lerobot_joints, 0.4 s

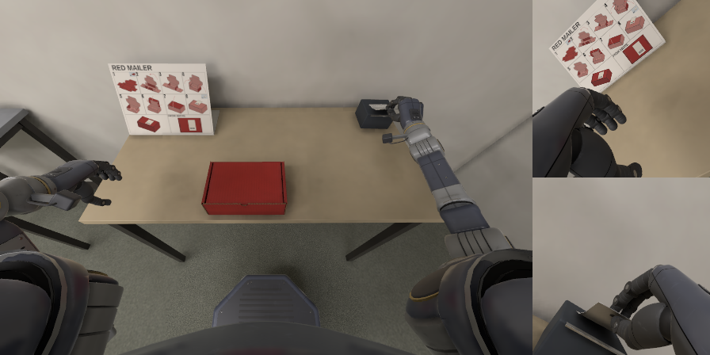R joints 59 58 -70 52 3 12 49, 725 -474 878, 82 -3 -57, 57 -3 82, 0, tips 15 44 123, 24 55 125, 6 56 124, -10 42 56, -22 42 51. L joints 94 35 -42 125 57 -100 -13, 359 402 903, 17 0 -99, -99 0 -17, 52, tips 15 -13 124, 21 -81 125, 4 -80 126, -13 -81 122, -27 -83 109. Torso joints 469. Base. Head 0 55. Camera 105 -1 1319, 57 0 -82, 0 -100 0
{"right_j1.pos": 59.5, "right_j2.pos": 57.5, "right_j3.pos": -69.5, "right_j4.pos": 52.1, "right_j5.pos": 3.3, "right_j6.pos": 11.8, "right_j7.pos": 49.3, "right_grip.pos": 0, "right_thumb_x.pos": 15.2, "right_thumb_y.pos": 43.8, "right_thumb_z.pos": 122.7, "right_index_x.pos": 23.5, "right_index_y.pos": 54.9, "right_index_z.pos": 124.6, "right_middle_x.pos": 6.0, "right_middle_y.pos": 56.1, "right_middle_z.pos": 124.1, "right_ring_x.pos": -9.7, "right_ring_y.pos": 42.2, "right_ring_z.pos": 56.0, "right_little_x.pos": -21.9, "right_little_y.pos": 41.6, "right_little_z.pos": 50.6, "left_j1.pos": 93.9, "left_j2.pos": 34.9, "left_j3.pos": -41.7, "left_j4.pos": 124.6, "left_j5.pos": 57.4, "left_j6.pos": -99.7, "left_j7.pos": -12.9, "left_grip.pos": 54, "left_thumb_x.pos": 15.1, "left_thumb_y.pos": -13.4, "left_thumb_z.pos": 124.3, "left_index_x.pos": 21.0, "left_index_y.pos": -80.6, "left_index_z.pos": 125.0, "left_middle_x.pos": 3.6, "left_middle_y.pos": -80.3, "left_middle_z.pos": 125.7, "left_ring_x.pos": -12.7, "left_ring_y.pos": -80.8, "left_ring_z.pos": 121.5, "left_little_x.pos": -27.4, "left_little_y.pos": -82.8, "left_little_z.pos": 109.0, "t1.pos": 468.8, "forward.pos": 0.0, "left.pos": 0.0, "turn_left.pos": 0.0, "pan.pos": -0.1, "tilt.pos": 55.1}

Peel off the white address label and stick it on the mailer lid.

{"right_j1.pos": 67.4, "right_j2.pos": 65.4, "right_j3.pos": -77.3, "right_j4.pos": 65.0, "right_j5.pos": 6.2, "right_j6.pos": 3.3, "right_j7.pos": 56.6, "right_grip.pos": 0, "right_thumb_x.pos": 16.2, "right_thumb_y.pos": 49.4, "right_thumb_z.pos": 120.9, "right_index_x.pos": 22.7, "right_index_y.pos": 50.7, "right_index_z.pos": 123.1, "right_middle_x.pos": 6.2, "right_middle_y.pos": 53.6, "right_middle_z.pos": 123.0, "right_ring_x.pos": -10.7, "right_ring_y.pos": 43.7, "right_ring_z.pos": 55.4, "right_little_x.pos": -21.6, "right_little_y.pos": 41.6, "right_little_z.pos": 50.5, "left_j1.pos": 93.8, "left_j2.pos": 35.0, "left_j3.pos": -41.7, "left_j4.pos": 124.5, "left_j5.pos": 57.3, "left_j6.pos": -99.6, "left_j7.pos": -12.9, "left_grip.pos": 54, "left_thumb_x.pos": 14.9, "left_thumb_y.pos": -13.2, "left_thumb_z.pos": 124.3, "left_index_x.pos": 21.2, "left_index_y.pos": -80.3, "left_index_z.pos": 124.8, "left_middle_x.pos": 3.6, "left_middle_y.pos": -80.2, "left_middle_z.pos": 125.7, "left_ring_x.pos": -12.7, "left_ring_y.pos": -80.5, "left_ring_z.pos": 121.6, "left_little_x.pos": -27.3, "left_little_y.pos": -83.0, "left_little_z.pos": 109.0, "t1.pos": 468.7, "forward.pos": 0.0, "left.pos": 0.0, "turn_left.pos": 0.0, "pan.pos": -0.1, "tilt.pos": 55.1}
